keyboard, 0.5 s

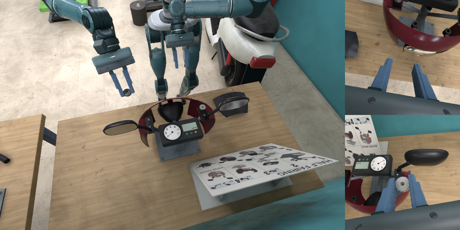R -143 431 320, 31 71 -63, -90 0 -44, 22. L 45 528 533, 13 77 -62, -98 0 -20, 36. Base. Camera 786, 1 88 48, 100 -1 0

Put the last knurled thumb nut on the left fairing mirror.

R> x22 B -12 18 -0.4
